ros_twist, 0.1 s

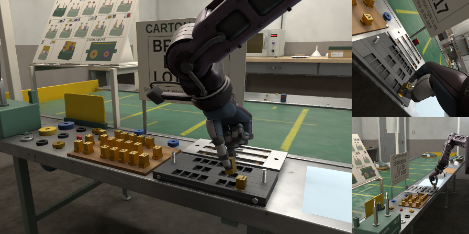R 380 -231 52, -12 -26 -96, 99 -2 -12, 5, tips 13 26 104, 13 50 106, 6 37 55, -9 35 49, -18 34 44. Base. Camera -54 -371 242, 84 48 -24, 49 -87 -1

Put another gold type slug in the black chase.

twist: {linear: {x: 0.001, y: 0.006, z: -0.039}, angular: {x: 0.00, y: 0.00, z: 0.00}}
gripper: {position: 0.000}
thumb: {thumb_x: 0.000, thumb_y: 0.000, thumb_z: 0.000}
index: {index_x: 0.000, index_y: 0.000, index_z: 0.000}
middle: {middle_x: 0.000, middle_y: 0.000, middle_z: 0.000}
ring: {ring_x: 0.000, ring_y: 0.000, ring_z: 0.000}
little: {little_x: 0.000, little_y: 0.000, little_z: 0.000}
cmd_vel: {linear: {x: 0.000, y: 0.000}, angular: {z: 0.00}}
